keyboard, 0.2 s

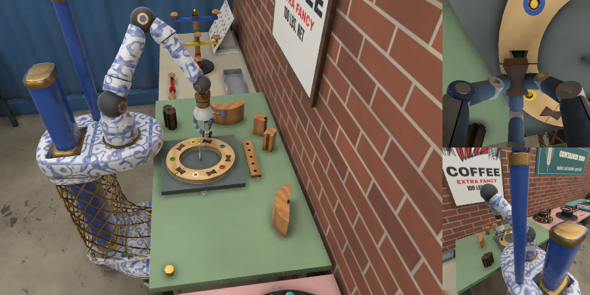R -90 969 1190, 0 100 1, -70 1 -72, 13, tips 0 -14 146, 14 8 146, -12 7 146. Base. Camera 1068, -1 67 74, 100 2 0

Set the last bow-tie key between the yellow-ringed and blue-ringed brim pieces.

> a2 f14 s2 x13
